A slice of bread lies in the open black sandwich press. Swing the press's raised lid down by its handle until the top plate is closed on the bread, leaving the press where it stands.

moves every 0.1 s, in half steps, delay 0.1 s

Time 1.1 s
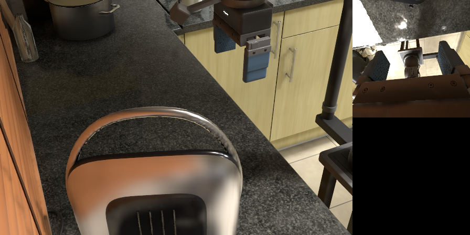C538 R521598415500600500463500593094

hold
R498496493499502502500
R493488481498504506492
R485472458496506513500
R477458435494510521495
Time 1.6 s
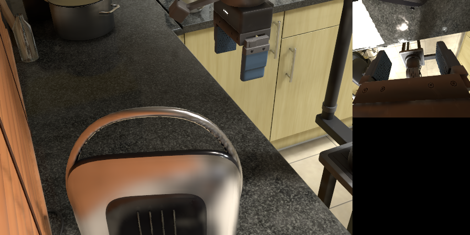C538 R520597413497600499465500594086

R471450417494512523500
R471450411494512523495
R469454408492510523500
R469456408491510525495
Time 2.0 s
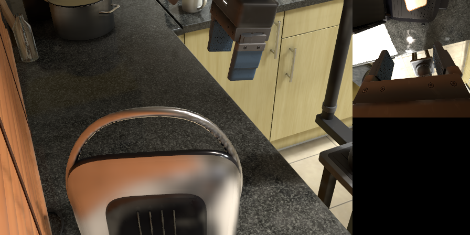C538 R514586396481598496472498596076

R468458408494512523500
R468460408494512523494
R466464407493512525500
R462468406491512526495
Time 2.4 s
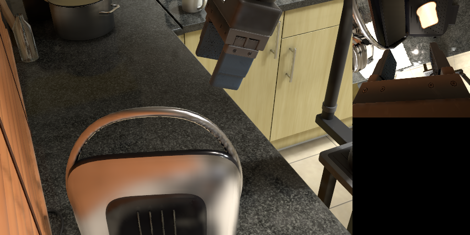C538 R508578377464593494481499598065

R462478415491512526500
R464486430493512525500
R472492453494510521500
R481498472496506513500
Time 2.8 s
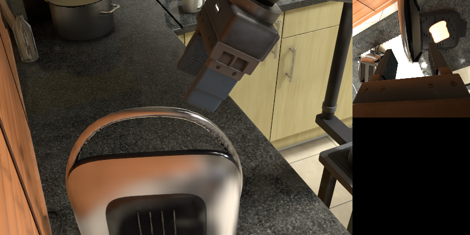C538 R500573360448585493490501599060

R489500489498502508500
R495502495499500504497
R500500500499500502497
R500500500500500500497
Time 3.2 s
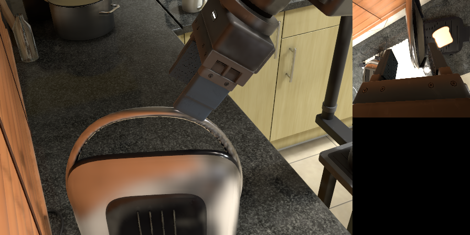C538 R498573357443582493491503600060

R500500500500500500497
hold
hold
R498502499
R489516501
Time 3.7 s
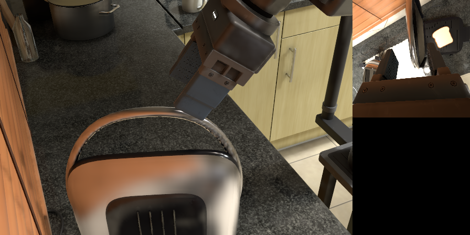C538 R498573358443582493491503600057

R479530500
R473540501498500499500
R471542498
R478534498
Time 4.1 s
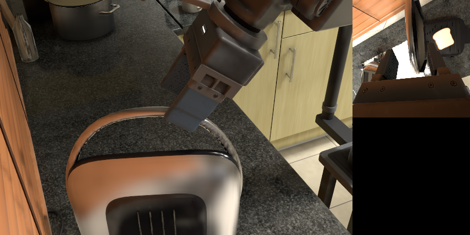C538 R495579358443582493491503600057

R486522498
R494510500
hold
hold
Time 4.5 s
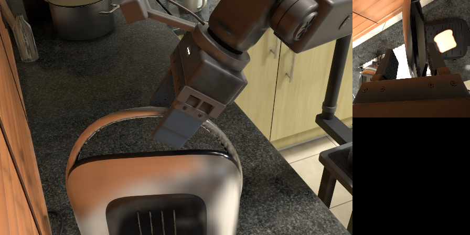C538 R491584357443582492491503600057

R500498500500500500460
R500498500500500500460
R500500500500500500460
hold
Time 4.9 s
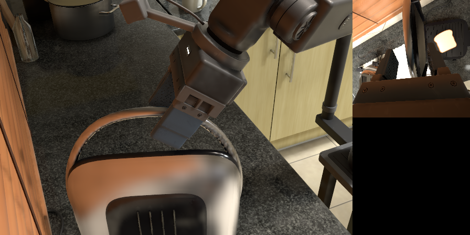C538 R491584357443582492491503600055

R500500500500500500460
R500500500500500500460
hold
hold
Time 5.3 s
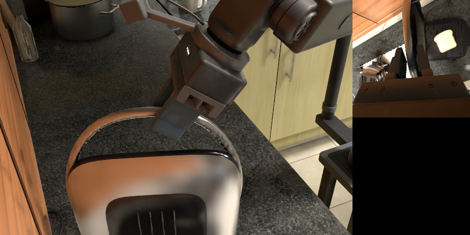C538 R491584357443582492491503600018

hold
hold
hold
hold
R500498508500496500500
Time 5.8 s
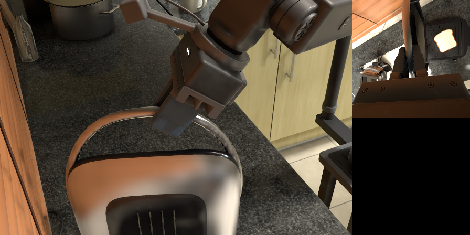C538 R491584357443582493493504600012

R498498522499494498500
R497498549495496496500
R497502570493498496500
R496508590491500493500
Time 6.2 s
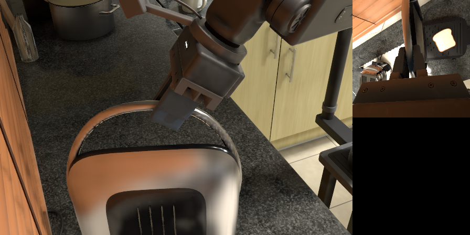C538 R491584362444583491493506600012

R494514602490500493500
R495522607488500492500
R496530605490500493500
R495538600490502491500
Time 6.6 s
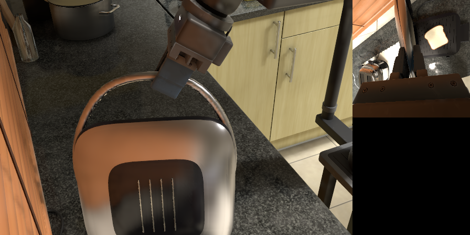C538 R491586382449585485497516599012

R495544598490502491500
R496550595490502491500
R495556592490502491500
R497564586491502489500
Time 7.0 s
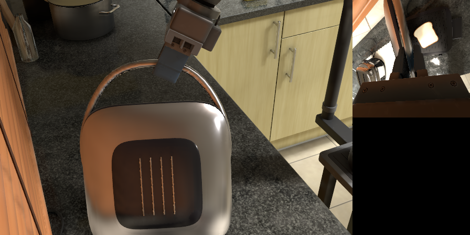C538 R490595403455586478501525597013

R496568582488502490500
R497574576488500490500
R497580572489500489500
R498586566489500487500
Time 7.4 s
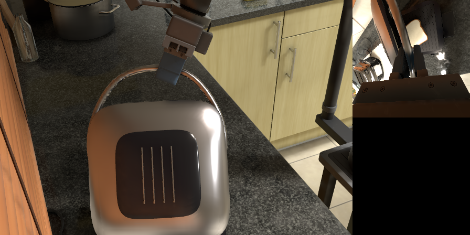C538 R489609420461587470505535594013

R498588560489500489500
R498592551489500489500
R500596546489500487500
R499600539487498486500
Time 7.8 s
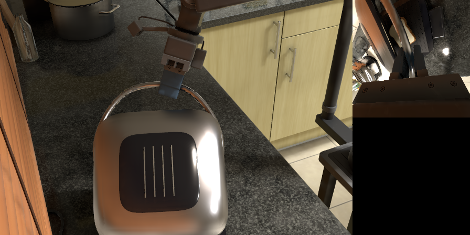C538 R489627433469587462509543590013

R499604533487498486500
R500604523487498486500
R500602516487498486500
R500594508487498486500
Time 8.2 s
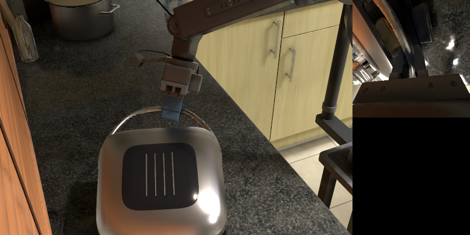C538 R489648440477585453512551585014

R501582504491498487500
R500564500493498490500
R501548498494498490500
R499532496496500493500
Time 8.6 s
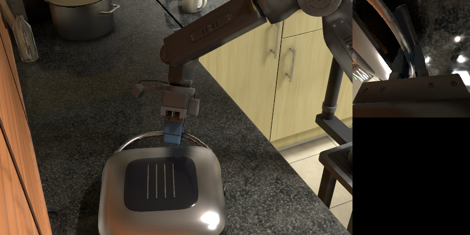C538 R490666442485582446515556581014

R499520498
R499508498
hold
hold
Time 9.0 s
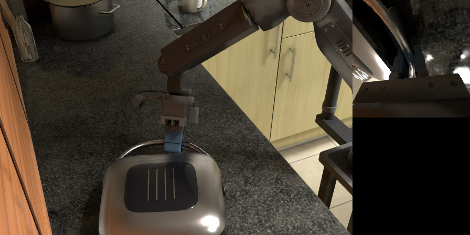C538 R490671441487582444516558580014

R499500498501500498526
hold
hold
hold
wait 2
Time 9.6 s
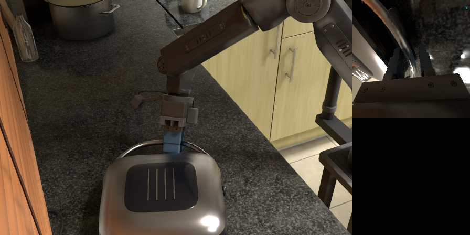C538 R489671441487582444516558580033

hold
hold
R501496504500500500507
R503486511
R504466522500500500529
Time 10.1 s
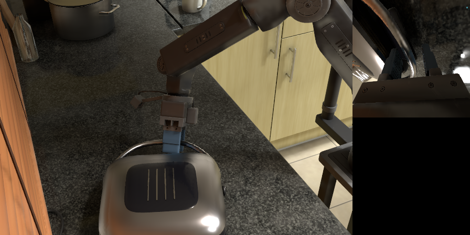C538 R490671441488582444516558580040

R507442533
R510424540500500500535
R510418540
R509416536501500498522
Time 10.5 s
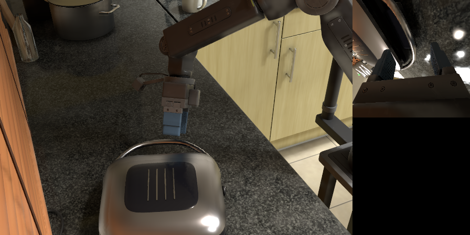C538 R491660447487582444516558580072

R505416533
R506426524500500500500
R504448516
R502472507
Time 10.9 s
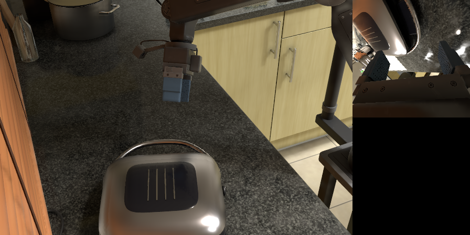C538 R493643454488582444517557580094

hold
hold
R500500500
hold
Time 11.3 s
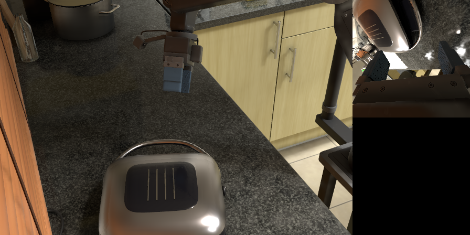C538 R493639455488582444517557580094

hold
hold
hold
hold
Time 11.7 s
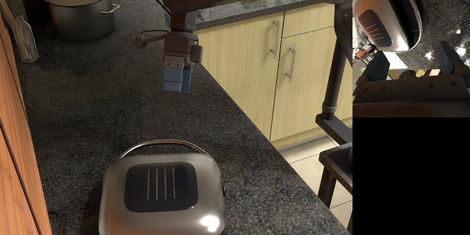C538 R493639455488582444516558580094

hold
hold
hold
hold
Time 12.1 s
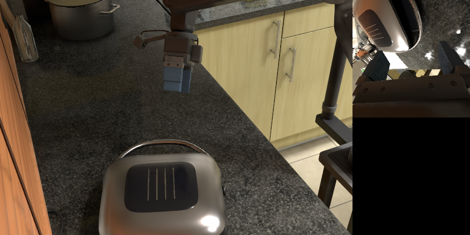C538 R493639455488582444516558580094

done
